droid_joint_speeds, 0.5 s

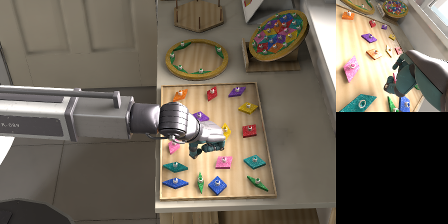R joints -5 91 110 29 -66 -53, 696 148 38, 1 0 -100, 62 79 1, 8, tips 18 29 104, 18 67 105, 6 36 86, -9 31 79, -18 32 70. Torso joints 511. Camera 874 -870 1154, -19 70 -68, 97 22 -4

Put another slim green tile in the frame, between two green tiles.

[0.27, -0.03, 0.014, 0.11, -0.13, -0.27, 0.92, 0.000, 0.000, 0.000, 0.000, 0.000, 0.000, 0.000, 0.000, 0.000, 0.000, 0.000, 0.000, 0.000, 0.000, 0.000, 0.000]
